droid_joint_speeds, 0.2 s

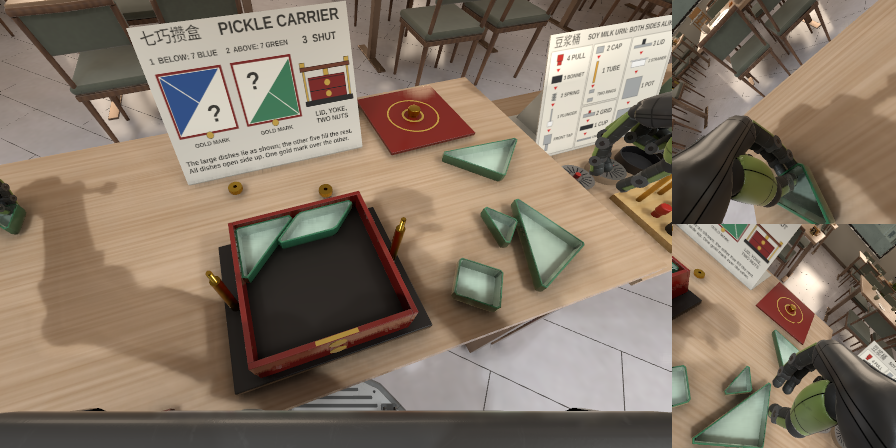R joints 115 94 -89 122 98 -77 7, 369 -368 220, -1 -1 -100, 93 38 -1, 18, tips 15 30 125, 24 63 126, 7 63 125, -10 40 66, -21 39 60. L joints 82 79 -97 55 105 -42 -12, 469 680 22, -3 -1 -100, -96 -28 3, 0, tips 15 -39 124, 23 -53 125, 6 -53 125, -10 -40 61, -21 -40 56. Torso joints 362. Base. Head 0 55. Camera 93 1 500, 57 0 -82, 0 -100 0

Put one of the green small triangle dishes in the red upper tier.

[0.00, 0.00, 0.00, 0.00, 0.00, 0.00, 0.00, 0.81, 0.000, 0.000, 0.000, 0.000, 0.000, 0.000, 0.000, 0.000, 0.000, 0.000, 0.000, 0.000, 0.000, 0.000, 0.000, 0.10, 0.05, 0.05, 0.08, -0.09, -0.12, 0.02, 1.00, 0.000, 0.000, 0.000, 0.000, 0.000, 0.000, 0.000, 0.000, 0.000, 0.000, 0.000, -0.006, -0.001, 0.001, -0.005, 0.000, 0.000, 0.000, 0.00, 0.00, 0.00]
